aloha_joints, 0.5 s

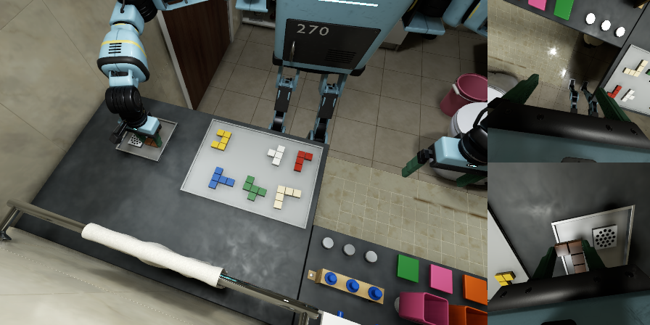R joints 93 74 -90 89 85 -74 20, 455 -513 66, 1 0 -100, -8 -100 0, 50. L joints 116 49 -87 98 -85 97 -131, 508 271 253, 0 0 -100, 0 -100 0, 110. Torso joints 458. Base. Camera 823 -93 803, -43 -12 -90, -21 98 -2
[2.028, 0.852, -1.525, 1.704, -1.485, 1.685, -2.282, 1.00, 1.626, 1.288, -1.563, 1.550, 1.486, -1.288, 0.356, 0.45, 0.458, 0.000, 0.000, 0.000]

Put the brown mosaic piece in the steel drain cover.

[2.024, 0.852, -1.527, 1.704, -1.486, 1.683, -2.283, 1.00, 1.611, 1.224, -1.562, 1.122, 1.584, -1.262, -0.005, 0.34, 0.459, 0.000, 0.000, 0.000]
